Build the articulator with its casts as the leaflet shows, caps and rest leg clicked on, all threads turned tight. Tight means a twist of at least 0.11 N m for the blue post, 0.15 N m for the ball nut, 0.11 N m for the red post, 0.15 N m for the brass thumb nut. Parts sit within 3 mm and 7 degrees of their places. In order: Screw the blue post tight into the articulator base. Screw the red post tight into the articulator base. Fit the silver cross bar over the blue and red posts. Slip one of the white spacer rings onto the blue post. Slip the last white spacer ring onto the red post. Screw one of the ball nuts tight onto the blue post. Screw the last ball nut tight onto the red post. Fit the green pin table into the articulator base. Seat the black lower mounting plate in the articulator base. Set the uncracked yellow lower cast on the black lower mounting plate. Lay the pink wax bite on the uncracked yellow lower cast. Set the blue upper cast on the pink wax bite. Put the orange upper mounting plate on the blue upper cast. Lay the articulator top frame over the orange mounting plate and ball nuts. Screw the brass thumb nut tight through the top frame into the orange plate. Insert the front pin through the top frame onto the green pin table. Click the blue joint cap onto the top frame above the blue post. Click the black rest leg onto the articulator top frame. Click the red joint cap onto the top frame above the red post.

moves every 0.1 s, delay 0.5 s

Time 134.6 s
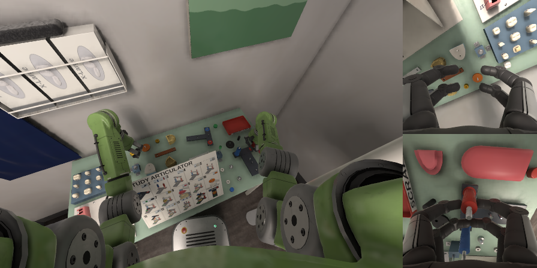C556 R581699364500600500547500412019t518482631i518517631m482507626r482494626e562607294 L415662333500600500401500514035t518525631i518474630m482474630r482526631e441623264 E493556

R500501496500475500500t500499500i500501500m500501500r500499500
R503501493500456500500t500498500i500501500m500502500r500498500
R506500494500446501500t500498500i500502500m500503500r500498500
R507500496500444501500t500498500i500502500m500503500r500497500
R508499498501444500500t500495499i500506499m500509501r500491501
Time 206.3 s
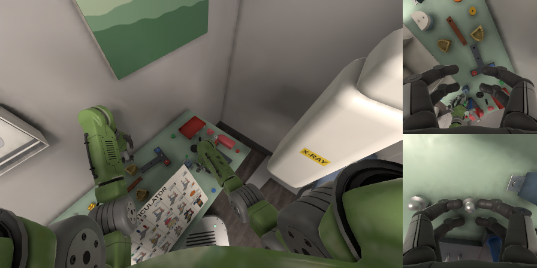C556 R509718336500600500415500553022t519481630i518519629m482517629r482483629e539628270 L417651327500600500473500596037t518526630i518474631m482474630r482526630e444609257 E493556

R500466500500482500500t500503498i500494497m500499499r500501499
R500474500499471500500t500504498i500493497m500498499r500502499
R499481501499464500500t500505498i500492497m500497499r500503499e500500501
R499485502500461500500i500491496m500497498r500503498e499502502
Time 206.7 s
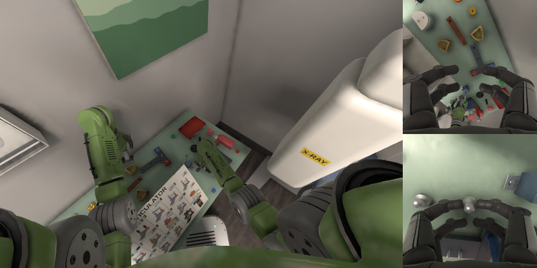C556 R509712336500600500415500552020t519483630i518519630m482513628r482487628e540627268 L417651327500600500473500596037t518526630i518474631m482474630r482526630e444609257 E493556

R499486502500460500500t500506497i500491496m500496498r500504498e499501502
R499486503500460500500i500491496e498499503
R499487503500460500500t499509496i500489495m500496499r500504499e498500505 Le500499501
R498487504500460500500i500488496e497500506 Le500498501
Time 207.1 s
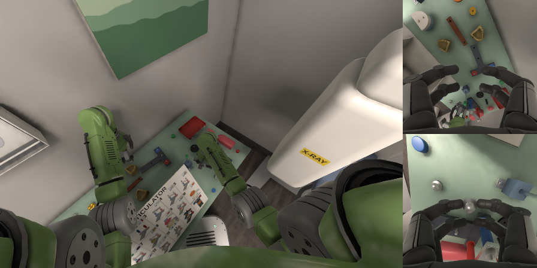C556 R509699336500600500403500525020t519483630i518519630m482513628r482488628e541625267 L417651327500600500473500596037t518526630i518474631m482474630r482526630e444609257 E493556

R498487504500460500500
R497487505500460500500
R497488505500460500500
R497488505500460500500
